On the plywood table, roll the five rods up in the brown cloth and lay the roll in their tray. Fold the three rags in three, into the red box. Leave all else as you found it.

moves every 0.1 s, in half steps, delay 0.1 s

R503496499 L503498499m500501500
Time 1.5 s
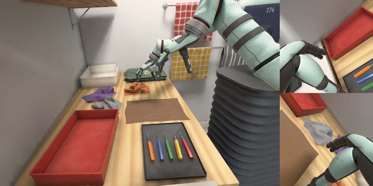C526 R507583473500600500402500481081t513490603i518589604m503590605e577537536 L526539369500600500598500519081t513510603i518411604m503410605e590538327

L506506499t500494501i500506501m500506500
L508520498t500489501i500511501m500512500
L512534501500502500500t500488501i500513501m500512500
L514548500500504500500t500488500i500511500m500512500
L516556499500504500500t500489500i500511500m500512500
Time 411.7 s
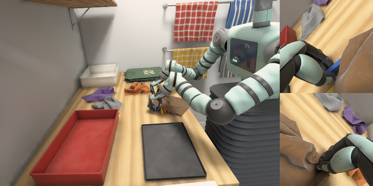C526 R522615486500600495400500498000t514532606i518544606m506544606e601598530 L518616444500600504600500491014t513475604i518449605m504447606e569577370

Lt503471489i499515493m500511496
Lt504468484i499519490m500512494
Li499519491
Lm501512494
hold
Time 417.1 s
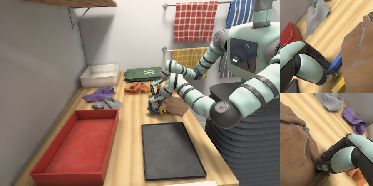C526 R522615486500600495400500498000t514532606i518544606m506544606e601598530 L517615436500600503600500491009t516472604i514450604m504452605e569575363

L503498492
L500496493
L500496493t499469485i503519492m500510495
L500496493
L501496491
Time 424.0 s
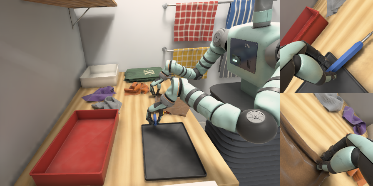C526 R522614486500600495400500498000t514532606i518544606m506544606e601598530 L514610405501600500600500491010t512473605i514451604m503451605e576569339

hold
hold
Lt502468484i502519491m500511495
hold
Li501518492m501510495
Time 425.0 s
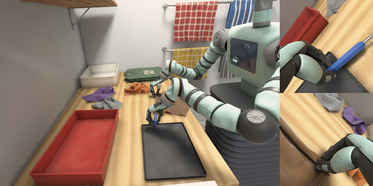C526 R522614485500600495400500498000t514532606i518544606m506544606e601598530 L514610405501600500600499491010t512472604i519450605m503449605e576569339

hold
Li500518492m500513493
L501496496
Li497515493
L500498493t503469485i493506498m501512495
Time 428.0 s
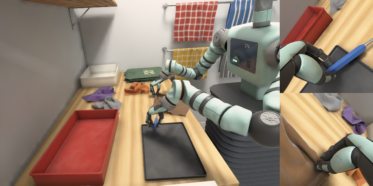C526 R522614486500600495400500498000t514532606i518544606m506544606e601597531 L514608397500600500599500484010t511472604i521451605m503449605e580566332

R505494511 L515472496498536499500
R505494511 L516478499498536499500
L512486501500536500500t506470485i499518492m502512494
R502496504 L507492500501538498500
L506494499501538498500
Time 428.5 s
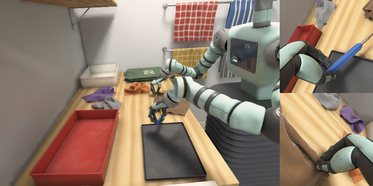C526 R523614489500600495400500498000t514532606i518544606m506544606e602597532 L517602397500600499588500452009t512472604i517450605m502450604e582559326

R502496501 L507494500500536500500
R503496502 L507494500500536500500
L507496500500536500500
R502496504 L507496500500536500500
L507496500500538500500
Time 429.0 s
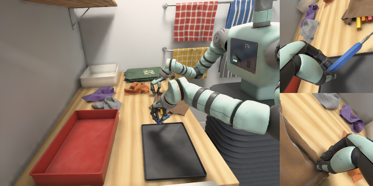C526 R523613490500600495400500498000t514532606i518544606m506544606e602597533 L519602397500600499565500424009t513472604i517449605m503450605e582556324

L509496501500538500500
R503496502 L509496501500536500500
L509496501500536500500t503470486i500519491m501512494
R502496504 L508496503500538500500
L508498503500538500500
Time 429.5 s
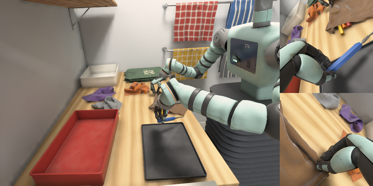C526 R523613490500600495400500498000t514532606i518544606m506544606e603597533 L520601397500600500534500406009t513472604i517449605m504450605e580556326

R502498504 L507498500500536500500
L507498500500536500500
R503496502 L509498501498536499500
R502496504 L509498501498536499500
R502496504 L508498503500536500500
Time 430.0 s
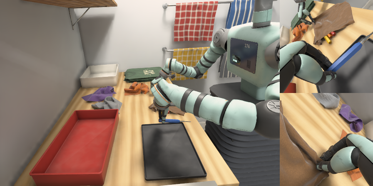C526 R523613491500600495400500498000t514532606i518544606m506544606e603596534 L522602397500600500498500400009t513472605i516450605m504451605e577557330

L508498503500536500500
R503496502 L509498501500538500500
R504496505 L507498500500536500500
L506500502498536499500
R504498505 L509500501498536499500
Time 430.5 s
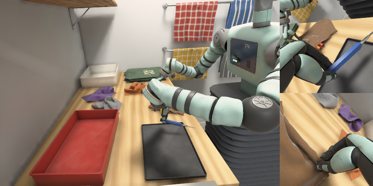C526 R523613492500600495400500498000t514532606i518544606m506544606e603596535 L524602398500600500463500407009t513472605i516450605m504451604e572557335

R503498507 L512504504500536500500
R504496508 L512506504500536500500
R506496509 L512508504499538502500
R505496511 L512510504499538502500
R503496509 L512512504498536499500
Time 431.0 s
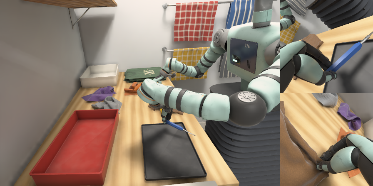C526 R524613494500600495400500498000t514532606i518544606m506544606e605596536 L526604399500600500433500426009t513472605i516450605m504451604e568556342

R505496511 L510514502498536499500
R506498512 L506516502500532500500
R507498517 L506524502500518500500
R508496523 L506532502t502469485
R509496518 L506528499
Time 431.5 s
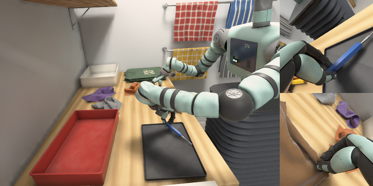C526 R525613498500600495400500498000t514532606i518544606m506544606e607595538 L528610399500600500414500449009t513472605i516450605m504451604e565558348

R506496512 L504518498
R504496505
hold
hold
L497500501
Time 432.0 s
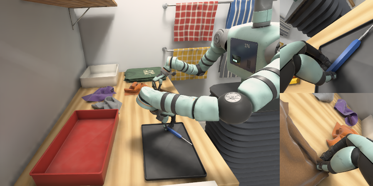C526 R526613501500600495400500498000t514532606i518544606m506544606e609594540 L529615399500600500414500449009t512472604i516450604m504450605e565561349

L493500500
L491500499501502503500
L492500497
L497500498
hold
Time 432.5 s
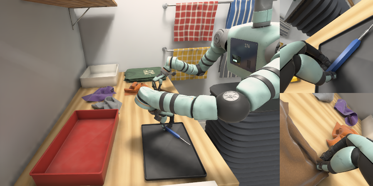C526 R526613501500600495400500498000t514532606i518544606m506544606e609594540 L527615399500600500414500449010t512472604i516450605m504450605e565561351

hold
L501498498
hold
hold
L503498499
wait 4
Lt502478491i501514494m499509496
Lt501493498i501504499m500503499
Lt500501500i500499500m501499500
L501498498t500501500i499499500m501498500
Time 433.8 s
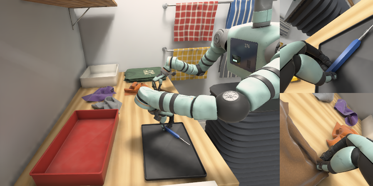C526 R526613501500600495400500498000t514532606i518544606m506544606e609594540 L527615399499600500414499449011t512474605i517449605m504450605e565560351

Lt500501500i499498500m500498500
Lt500502500i499498500m500498500
Lt500505500i500495500m500496500
Li501495500m500496500
Lt501502499i501497500
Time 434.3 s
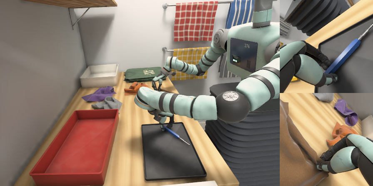C526 R526613501500600495400500498000t514532606i518544606m506544606e609594540 L526615399499600500414499449020t512478605i516445605m504446605e565561351

Li501500500m499499500
Lt501499500
hold
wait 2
L503486499
L502474501500498500500
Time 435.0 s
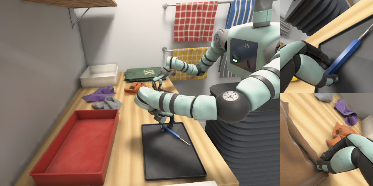C526 R526613501500600495400500498000t514532606i518544606m506544606e609594540 L526615399499600500414499449022t513478605i517444605m503444605e565561351

L501462506
L502456511501496498500
L503468514501484498500
L502484511501470498500
L502492508500464500500
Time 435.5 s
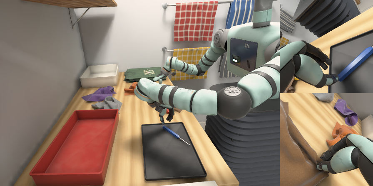C526 R526613501500600495400500498000t514532606i518544606m506544606e609594540 L526606402500600500421500438022t513478605i517444605m503444605e564557348

L502494508500464500500
L503494509500464500500
L504494512500464500500
L501494513500464500500
L501494513502464501500
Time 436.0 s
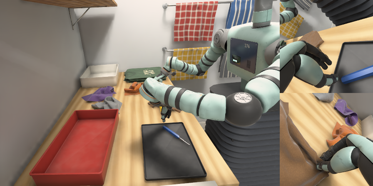C526 R526613501500600495400500498000t514532606i518544606m506544606e609594540 L526605405500600499445499417022t513478605i517444605m503444605e567558343

L501494516502462501500
L503496514500462500500
L503496514500464500500
L503494517502464501500
L501496516502464501500
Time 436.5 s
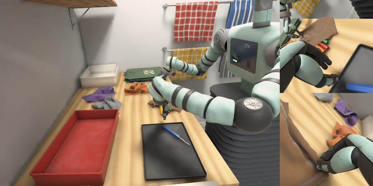C526 R526613501500600495400500498000t514532606i518544606m506544606e609594540 L526604410500600499478499403022t513478605i517444605m503444605e571560339

L501496516501464498500
L503494517500464500500
L501494516502464501500
L501496516502464501500
L503498514500464500500
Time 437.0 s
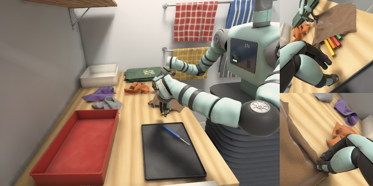C526 R526613501500600495400500498000t514532606i518544606m506544606e609594540 L526604414500600500513500401022t513478605i517444605m503444605e574560336

L503496514500464500500
L501496516500464500500
L501496516500464500500
L503498517500464500500
L504498519501464503500
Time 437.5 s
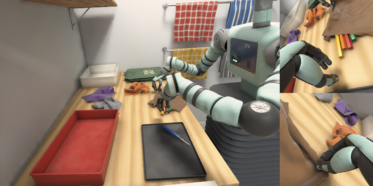C526 R526613501500600495400500498000t514532606i518544606m506544606e609594540 L526604419501600500547499412022t513478605i517444605m503444605e574560335

L501498523501464503500
L501500523500464500500
L503500524500464500500
L501500523500462500500
L500500524500462500500
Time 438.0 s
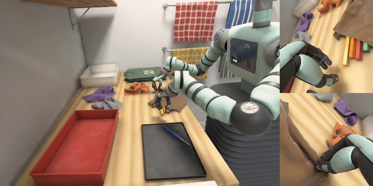C526 R526613501500600495400500498000t514532606i518544606m506544606e609594540 L526604426500600500577500436022t513478605i517444605m503444605e572565342

L503500524500464500500
L503502524499464502500
L503502524499464502500
L501502523500464500500
L501502523500464500500
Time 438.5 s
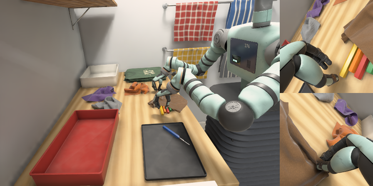C526 R526613501500600495400500498000t514532606i518544606m506544606e609594540 L526605432500600500593500463022t513478605i517444605m503444605e569568351

L501502523500462500500
L501500523499462502500
R503496499499500502500 L501500523499466502500
L502500518502474501500
L504498512502482501500
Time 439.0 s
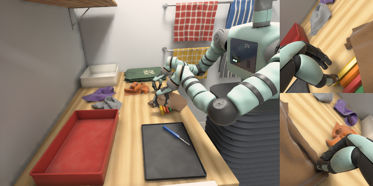C526 R526613501500600494400500498000t514532606i518544606m506544606e609594540 L525607438501600500600499497022t513478605i517444605m503444605e567573364

R501498498 L504498505499490502500
L503498499
L502498497500500500500
hold
L501496498
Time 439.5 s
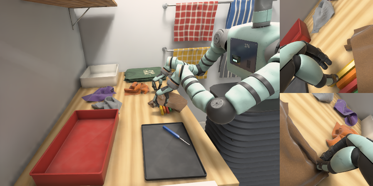C526 R526613501500600494400500498000t514532606i518544606m506544606e609594540 L526607439500600500600500503022t513478605i517444605m503444605e568575368

hold
L503498499t500495500i501503500m500505500
L503502502
L502508504t500495500i500503501m500505500
L503512507t500495500i500503501m500505500
L502512508t500495500i500504500m500504500
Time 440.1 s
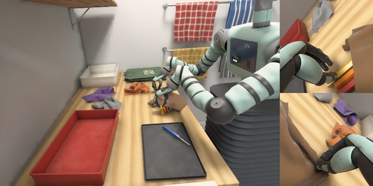C526 R526613501500600494400500498000t514532606i518544606m506544606e609594540 L526609440500600500600500503013t513473605i518446606m503449605e568575369

L503512509t500498500i500505500m500501500
L503512507t500493498i500506498m500502499
L502508504t500499500i500503500m500501500
L502502504t500496499i500503499m500502500
Lt501491497i499505498m500503499
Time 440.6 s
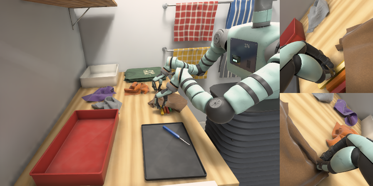C526 R526613501500600494400500498000t514532606i518544606m506544606e609594540 L526612443500600500600500503002t513467604i518453605m503453605e568576371

Lt500501500i500499500m500500501
L502498497i500498501m500499500
hold
hold
Lt500501501
L501498498
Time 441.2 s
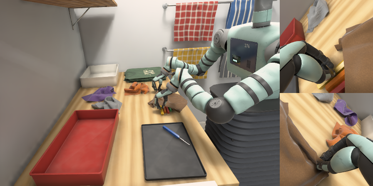C526 R526613501500600494400500498000t514532606i518544606m506544606e609594540 L526613443500600500600500503003t513468604i518453605m503453605e568576371

hold
L503498499
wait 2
L501498498
L499498494
L500498490
L497500486
L494498484
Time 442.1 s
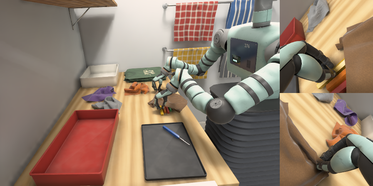C526 R526613501500600494400500498000t514532606i518544606m506544606e609594540 L525613442500600500600500503003t513468605i517453605m503453605e568576371

L494498484t500501499
R501496498 L494498484
L495498482
L496498485
L496498488t500499500i500502499
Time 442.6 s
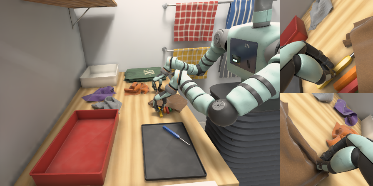C526 R526613501500600494400500498000t514532606i518544606m506544606e609594540 L523613438500600500600500503004t513469604i517453605m503453605e569576367

L498498489t500494499i500504499m500502500
hold
Li500503499m500502499
Li500503499
hold
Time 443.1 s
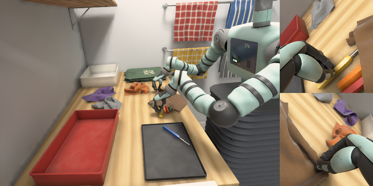C526 R526613501500600494400500498000t514532606i518544606m506544606e609594540 L523613436500600500600500503000t513466604i518456604m503453605e569576365

L501498498
Lt500500499i500499500m500499500
Lt500506501i500493501m500494501
Lt500511501i500489501m500491501
Lt500511501i500490500m500492500
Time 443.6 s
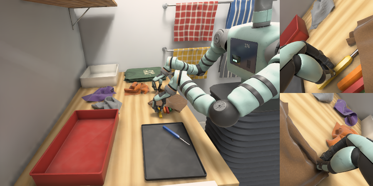C526 R526613501500600494400500498000t514532606i518544606m506544606e609594540 L522613436500600500600500503005t513469604i518452605m503450605e569576365

Lt499509500i500494500
Lt500504500
Lt500501500
Lt500499500
hold
L503494499
hold
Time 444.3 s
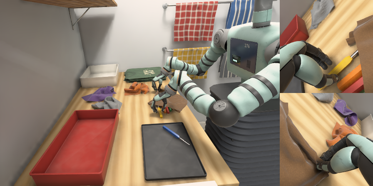C526 R526613501500600494400500498000t514532606i518544606m506544606e609594540 L522613436500600500600500503021t513478604i518444605m503444605e569576365

L501496498
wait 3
L501498498
L502500501
L502504501
L502506501
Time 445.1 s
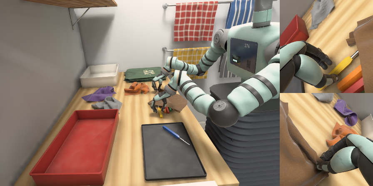C526 R526613501500600494400500498000t514532606i518544606m506544606e609594540 L522613436500600500600500503021t513478604i518444605m503444605e569576366

L503506499
L501504498
L501504498
hold
hold
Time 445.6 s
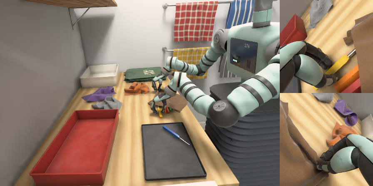C526 R526613501500600494400500498000t514532606i518544606m506544606e609594540 L522615437500600500600500503021t513478604i518444605m503444605e569576366

hold
Lt500495500i500504500m500504500
L501498498
Li500505500m500504500
Lt500496500i500505500m500504500
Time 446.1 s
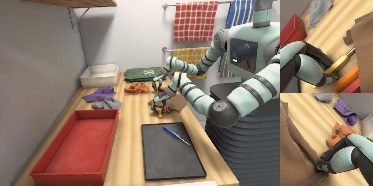C526 R526613501500600494400500498000t514532606i518544606m506544606e609594540 L522616437500600500600500503015t513474604i518447605m503447605e569576366

Lt500499500i500501500m501500500
Lt500494498i500503498m500501499
Lt501489497i499506498m500502499
Lt501486495i499508497m500504498
hold
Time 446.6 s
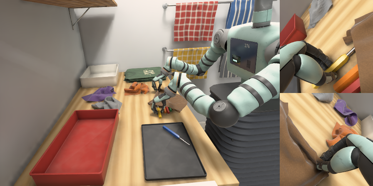C526 R526613501500600494400500498000t514532606i518544606m506544606e609594540 L522616437500600500600500503012t513473604i518449605m503448605e569576366

Li500509497m500505498
Lt501488496
hold
hold
hold
L504496491
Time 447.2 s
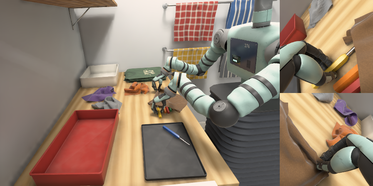C526 R526613501500600494400500498000t514532606i518544606m506544606e609594540 L522616437500600500600500503011t513472604i518449605m503448605e569576366

L504494481
L504492473
L503492471
L501492467
L504490466
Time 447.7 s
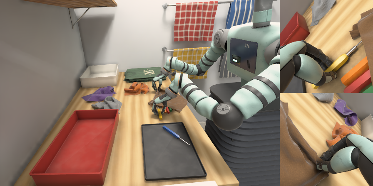C526 R526613501500600494400500498000t514532606i518544606m506544606e609594540 L523615432500600500600500503011t513472604i518449605m503448605e570576361

L504490466
L503490468
L503490468502500501500e503488471
L501490467
L501488467
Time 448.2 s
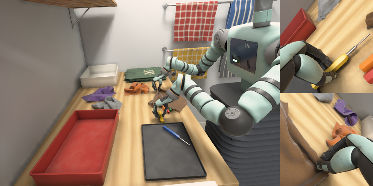C526 R526613501500600494400500498000t514532606i518544606m506544606e609594540 L523613423500600501600500503011t513472604i518449605m503448605e572575352

L503488468
L501488467
L502488470
L503490475
L501492484
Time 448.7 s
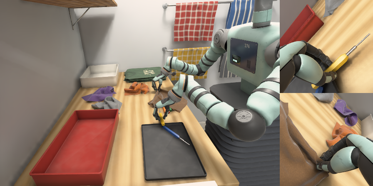C526 R526613501500600494400500498000t514532606i518544606m506544606e609594540 L523610414499600501600501503011t513472604i518449605m503448605e575572345

L501494491
hold
hold
hold
L495496489
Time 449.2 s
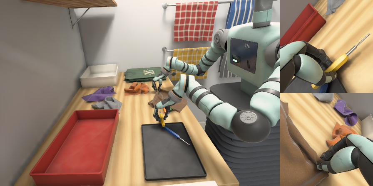C526 R526613501500600494400500498000t514532606i518544606m506544606e609594540 L523610411500600501600500503011t513472604i518449605m503448605e576572343

L490496476
L485494463498498499500
L480492455
L479492454
L479492454
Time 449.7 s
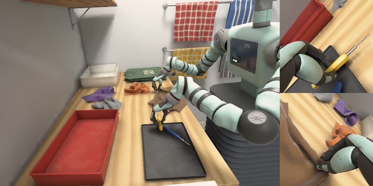C526 R526613501500600494400500498000t514532606i518544606m506544606e609594540 L518609403500600500600500504011t513472604i518449605m503448605e577569338

L479492454499498502500
L479494454
L477496452
L477500452
L477504455e507484483
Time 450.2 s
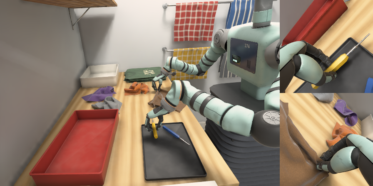C526 R526613501500600494400500498000t514532606i518544606m506544606e609594540 L512608390500600500600500505011t513472604i518449605m503448605e580565331

L477506455
L478512458
L482518463
L490520479
L498518492
